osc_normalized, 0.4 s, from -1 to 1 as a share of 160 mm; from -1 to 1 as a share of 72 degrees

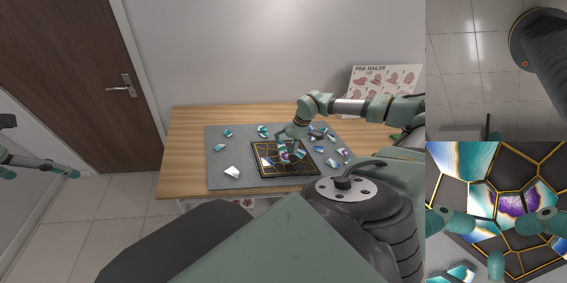R 301 -578 67, 0 0 -100, 10 99 0, 42, tips 0 -30 132, 24 14 131, -25 14 131. L 394 220 316, 0 0 -100, 0 -100 0, 142, tips 0 82 147, 71 -41 147, -71 -41 147. Base. Head -31 48. Camera 91 -42 612, 57 -34 -75, -51 -86 0

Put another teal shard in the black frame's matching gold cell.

[0.380, 0.481, -0.019, -0.002, -0.003, 0.613, 0.41, 0.000, 0.003, 0.001, 0.005, 0.006, 0.010, -0.004, 0.003, 0.010, 0.002, 0.000, -0.001, 0.000, 0.000, 0.000, -1.00, 0.000, 0.000, 0.000, 0.000, 0.000, 0.000, 0.000, 0.000, 0.000, 0.000, 0.000, 0.000, 0.000, 0.000]
